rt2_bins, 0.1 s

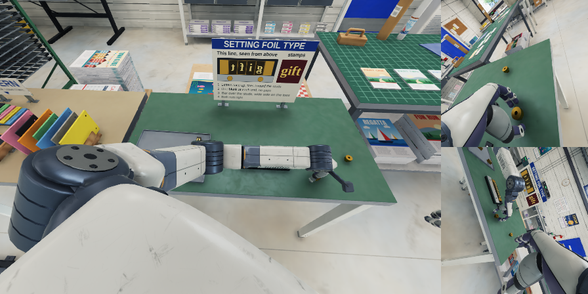R 469 -340 209, 41 -12 -91, 48 87 10, 96, tips 15 -12 123, 21 106 124, 4 106 125, -13 107 122, -28 104 102. L 589 -67 23, 0 0 -100, -93 36 0, 43, tips 15 -18 124, 24 -76 125, 6 -76 125, -10 -41 66, -22 -39 59. Base. Head 37 54. Camera 109 44 649, 47 36 -81, 60 -80 0

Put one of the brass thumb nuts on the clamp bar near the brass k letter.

0 128 128 128 128 128 128 0 128 128 128 128 128 128 128 128 128 128 128 128 128 128 128 128 128 128 128 128 128 165 128 128 128 128 128 128 128 128 128 128 128 128 128 128 128 128 128 128 128 128
